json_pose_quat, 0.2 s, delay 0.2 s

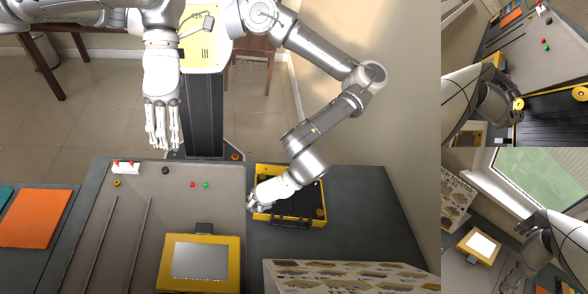R 561 38 443, 0 0 -100, 100 0 0, 104, tips 9 -10 133, 25 112 135, 7 113 135, -11 113 131. L 551 264 75, -1 1 -100, -29 96 2, 27, tips 15 -29 134, 25 -73 136, 7 -72 135, -11 -44 68. Base. Camera 949 151 836, -64 -3 -77, -4 100 0
{"right": {"position": [0.561, 0.038, 0.443], "rotation": [0.000, -0.707, -0.707, 0.001], "gripper": 0.104, "thumb": [0.009, -0.010, 0.133], "index": [0.025, 0.112, 0.135], "middle": [0.007, 0.113, 0.135], "ring": [-0.011, 0.113, 0.131]}, "left": {"position": [0.551, 0.264, 0.075], "rotation": [0.003, 0.145, -0.989, -0.007], "gripper": 0.027, "thumb": [0.015, -0.029, 0.134], "index": [0.025, -0.073, 0.136], "middle": [0.007, -0.072, 0.135], "ring": [-0.011, -0.044, 0.068]}, "base": [0.000, 0.000, 0.000]}

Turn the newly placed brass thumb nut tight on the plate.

{"left": {"position": [0.549, 0.262, 0.074], "rotation": [0.000, 0.567, -0.824, -0.003], "thumb": [0.016, -0.029, 0.134], "index": [0.025, -0.072, 0.136], "ring": [-0.011, -0.044, 0.071]}}
